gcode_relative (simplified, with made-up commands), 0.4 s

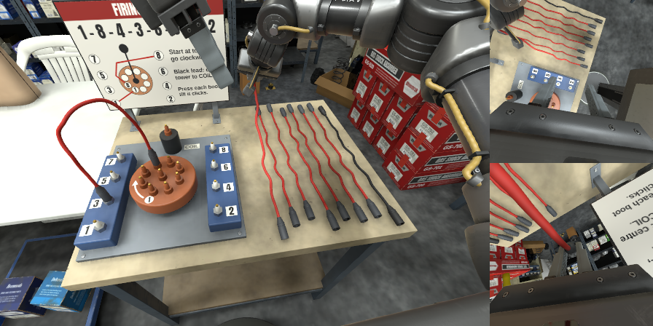R 766 -161 191, 72 -3 -69, 22 96 19, 18. L 434 -34 378, 2 -40 -91, -100 -6 0, 56. Base. Head -10 48. Camera 128 -14 513, 66 -12 -74, -18 -98 0

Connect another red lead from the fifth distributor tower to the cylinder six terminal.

T1 G91 G1 X-39.6 Y-16.8 Z67.4 A9.7 B8.6 C-9.2 S0.0
